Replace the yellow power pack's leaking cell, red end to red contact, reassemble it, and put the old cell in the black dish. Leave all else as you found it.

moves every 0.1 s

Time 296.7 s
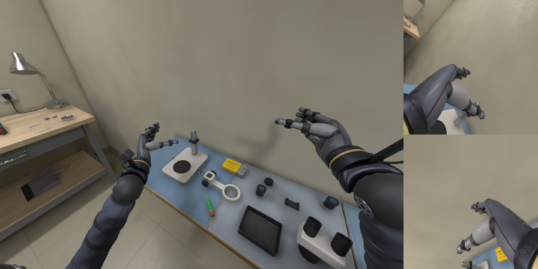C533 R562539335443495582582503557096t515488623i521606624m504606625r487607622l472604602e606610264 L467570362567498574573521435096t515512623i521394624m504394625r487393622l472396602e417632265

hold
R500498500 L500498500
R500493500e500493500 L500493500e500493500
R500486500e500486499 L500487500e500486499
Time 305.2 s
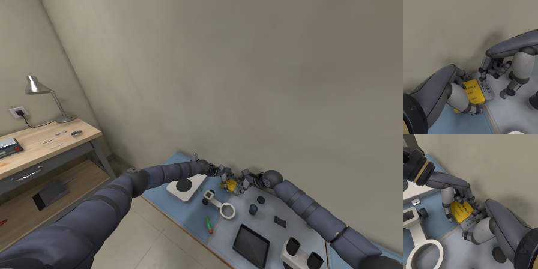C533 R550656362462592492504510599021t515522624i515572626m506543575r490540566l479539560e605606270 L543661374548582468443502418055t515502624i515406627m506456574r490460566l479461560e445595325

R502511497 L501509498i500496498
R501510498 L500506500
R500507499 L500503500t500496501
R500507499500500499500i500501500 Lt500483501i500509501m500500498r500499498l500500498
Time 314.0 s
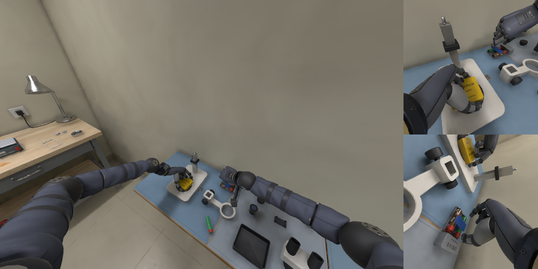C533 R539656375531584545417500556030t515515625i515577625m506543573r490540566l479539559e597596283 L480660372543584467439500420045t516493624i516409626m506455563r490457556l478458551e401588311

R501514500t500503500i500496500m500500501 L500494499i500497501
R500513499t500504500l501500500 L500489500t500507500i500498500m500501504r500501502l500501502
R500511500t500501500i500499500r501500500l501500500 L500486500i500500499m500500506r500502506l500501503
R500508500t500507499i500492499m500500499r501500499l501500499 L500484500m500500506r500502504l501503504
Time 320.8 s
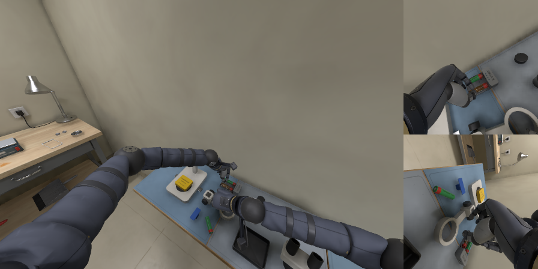C533 R528650340518583553403504526021t515522624i515572625m507543574r490540565l478540558e610594274 L535652372510597478444488418001t516465622i516443623m506456574r490460566l479461559e444577332

R546496516499486499500r500500501 L513509500502500502500m500500501
R535496520499489499500 L505505500501500501500
R524497521499491499500l500500501
R520498521499491499500
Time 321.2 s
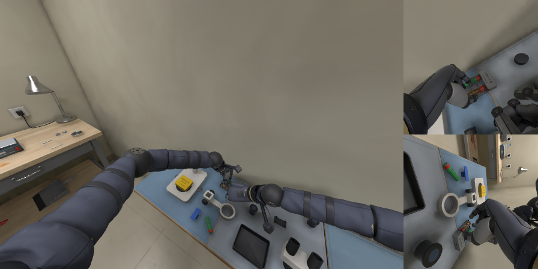C533 R542649349510583555401506509021t515522624i515572625m507543574r490540566l479539559e618576275 L537654372509597479444488418010t515471624i515436625m506456574r490460566l479461560e449578331

R520497521500492499500
R520497523500493499500e496490507 L500500500
R517498523500493499500e499515498
R516499521500492499500e499527494
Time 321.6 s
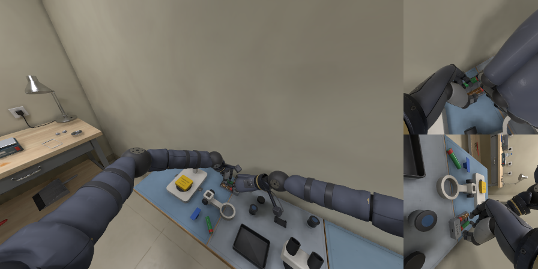C533 R550647359505582556400508498021t515522624i515572625m507543574r490540566l479539560e617571278 L537654372509597479444488418010t515471624i515436625m506456574r490460566l479461560e449578331

R517499522500492499500
R517500523500492499500
R513502518500493499500
R507503511
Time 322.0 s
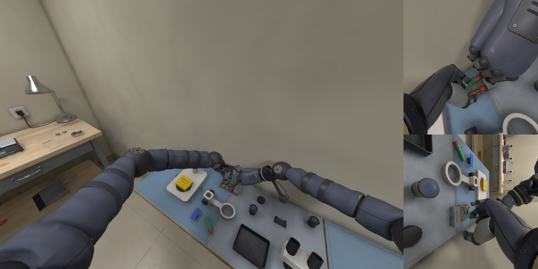C533 R557648368500583556401509488021t515522624i515572625m507543574r490540566l479539560e613580279 L537654372509597479444488418010t515471624i515436625m506456574r490460566l479461560e449578331

R503502505
hold
hold
R500499499500499500500
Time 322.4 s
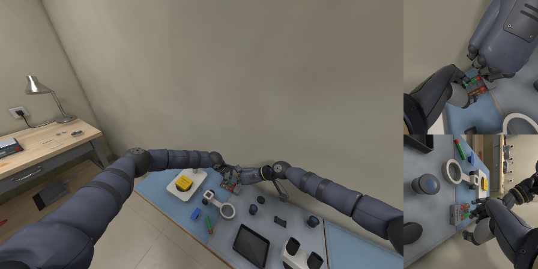C533 R557648368500583556401509487021t515522624i515572625m507543574r490540566l479539560e612581279 L537654372509597479444488418010t515471624i515436625m506456574r490460566l479461560e449578332

hold
R500500500
hold
hold
R500502501 L500502500
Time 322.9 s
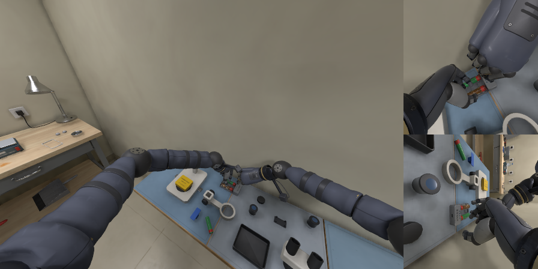C533 R557648368500583556401509487021t515522624i515572625m507543574r490540566l479539560e612581279 L537654372509597479444488418010t515471624i515436625m506456574r490460566l479461560e449578332

R499504502 L499504501
R498508502 L499507502
R498511502 L499510502
R499514502 L499512501
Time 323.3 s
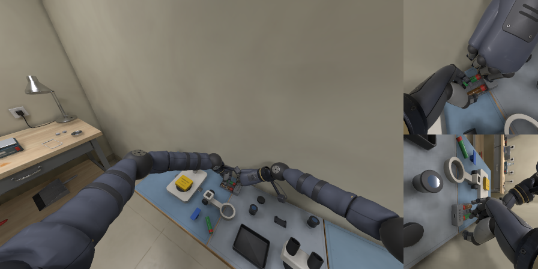C533 R556652369500583556401509487021t515522624i515572625m507543574r490540566l479539560e610583280 L537658372509597479444488418010t515471624i515436625m506456574r490460566l479461560e450580331

R499515502501500500500 L499514501e505504499
R499515501 L499514500
R500513500 L499511501
R500509500 L500508500
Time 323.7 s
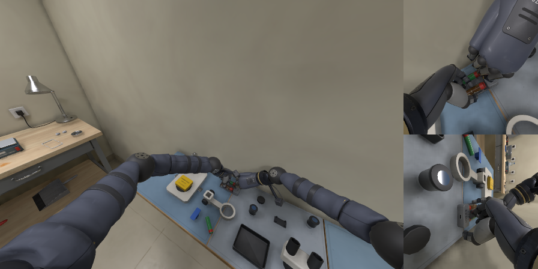C533 R556658370500582557401509487021t515522624i515572625m507543574r490540566l479539560e608588280 L536663373509597479444488418010t515471624i515436625m506456574r490460566l479461560e451582330

R500505500 L500504500
R500504500 L500502500
hold
hold
Ri500502501
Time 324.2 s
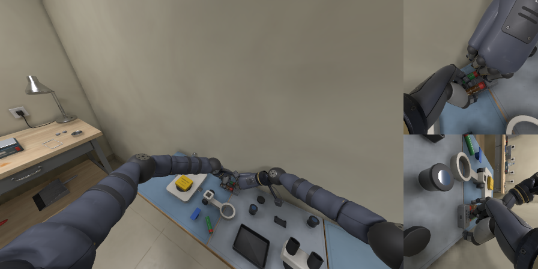C533 R556659370499582557401508487020t515522624i515571625m507543574r490540566l479539560e607588280 L537664373509597479444488418010t515471624i515436625m506456574r490460566l479461560e452583330

Lt500496500i500503500
R501504500 L500502500t500495500i500504500
R501505500i501503501 L500503500i501504500
R501507500 L500503500t500496500i500499500
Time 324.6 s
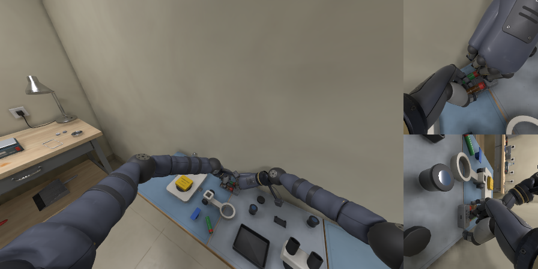C533 R556659370499582558401508487020t515522624i515571625m507543574r490540566l479539560e607589281 L537664373509597480444488418006t515469624i515438626m506456574r490460566l479461560e452583331

R501508500 L500504500t501492498i502509498
R501510500 L500505500t503474490i505526489m500500497r500500497l500500498
R501512501i501504501 Lt505460478i508541476
R501513501 L500506500t506456474i510543472m500500497r500500497l501500497
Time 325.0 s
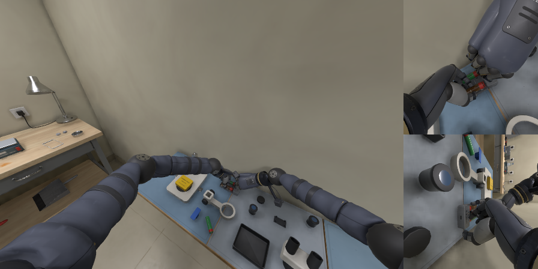C533 R556659371498581558401507487020t515522624i515570625m507543574r490540566l479539560e607589281 L537664374509598480444488418002t515465624i515439625m506456572r490460564l478461558e452583331

R501515501 Li510544471m500500497r500500497
R502516501i502506501 Lm500500497r500500497l501499498
R502518501e495502504 Lm500500497r500500497l501499498
Ri502508502 Lt506459475i510545470m500500497r500500497l500500498
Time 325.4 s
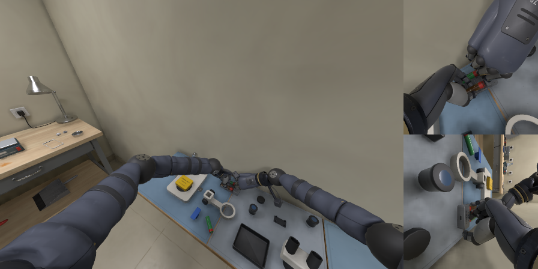C533 R556659372498581559401507487019t515522624i514570624m507543574r490540566l479539560e607590282 L537664374509598480444489418001t516464623i515438625m507456568r490460560l479460555e452584331

R503519500 L501505502m500500497l500500498
Ri502508502 L501504502t506460476m500500497r500499497l500500498
Ri503504501 L501502502
L501500502m500500497l500499498
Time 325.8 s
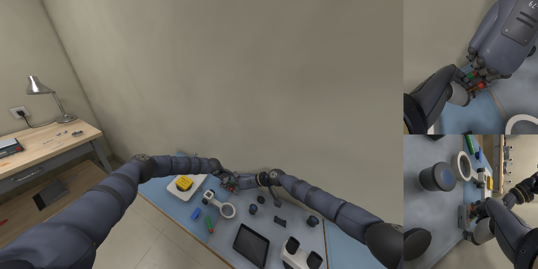C533 R556660371498581558401506487021t515522624i514573625m507543574r490540566l479539560e607590281 L537664373509598480444488418001t516463623i516438625m507456565r490459557l479460553e452583331

L501499502
L501498502m500499498r500499499
Ri504503502 L501496502
L501495502
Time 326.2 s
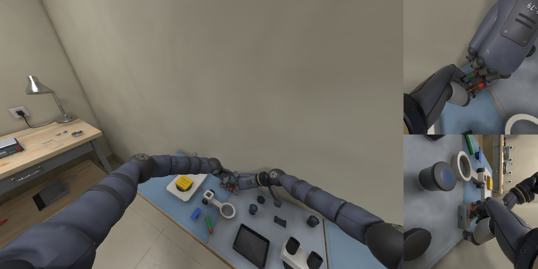C533 R555660371497581558401506487021t515522624i514573625m507543574r490540566l479539560e607590281 L536664373509597479444488418001t515463623i515437625m507455562r490458556l478459551e452583331

L501495502r499498499l500499499
L501496503
L501497503
hold
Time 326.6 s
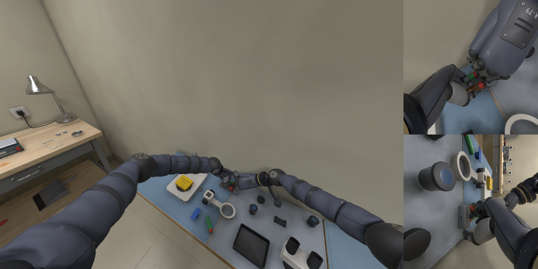C533 R556659371497581558401506487021t515522624i514573625m507543574r490540566l479539560e607590281 L537663373509597480444488418002t515463623i516438625m507455562r490457556l478458550e452583331

Ri504503502
hold
Ri504502501
Lt505463478i509544473
L501499502t505466481i509541476
L500498502t504468483i508540478
L500496502t504469485i508538480
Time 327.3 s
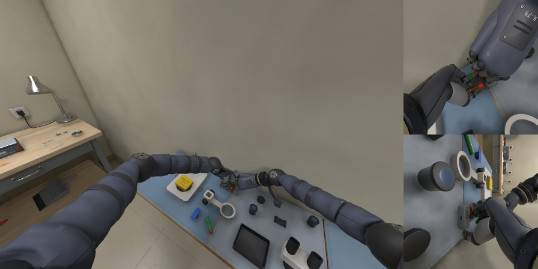C533 R555659371497581558401506487021t515522624i515573625m507543574r490540566l479539560e607590281 L537662373509597480444488418002t515463623i515438625m507455562r490457556l478458550e451582331

L500495502t504470486i508537481
L500494502t503471486i507536482
L500496502t504470486
L501496502
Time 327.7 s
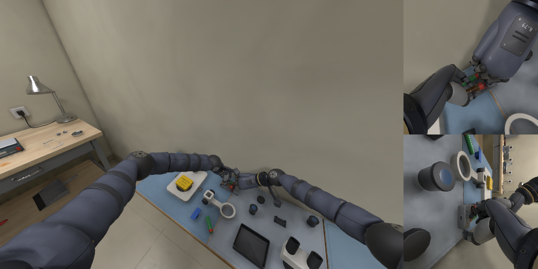C533 R556659371497581558401506487021t515522624i515573625m507543574r490540566l479539560e607590281 L537659373509598480444488418003t515465624i516440625m507455562r490457556l478458550e451581332

L501496501i506533483
R503515499 L500497501
R503513499 L499497498
R503508499 L497494490
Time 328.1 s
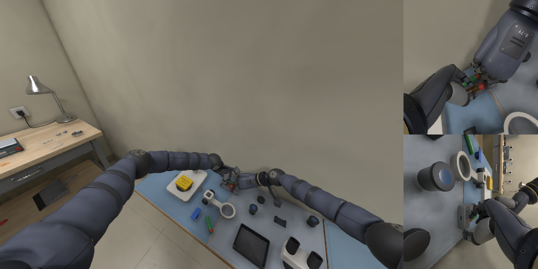C533 R555659371498581558401506487021t515522624i515573625m507543574r490540566l479539560e607589281 L536656372509597480444488418003t515466624i516440625m507455562r490457556l478458550e449579332

R503503499 L495491480e484490502
R503499499i503501501 L491490467e477489501
R502496498 L488489455e473493499
R501494498i502498500 L489488448e476496498
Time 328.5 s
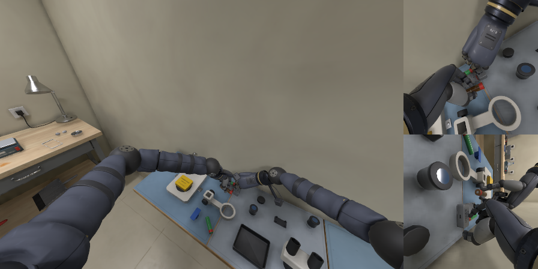C533 R556658370499582557401508487022t515522624i518575627m507543574r490540566l479539560e608587280 L533652357509597480444488418003t515466624i516440625m507455562r490457556l478458550e439576331

R501494499i500498499 L493488445e483498498
R501494499i498498499 L502489446e496501499
R500493496i497499499 L512490449e509505500
R501488488 L523490451e524505502
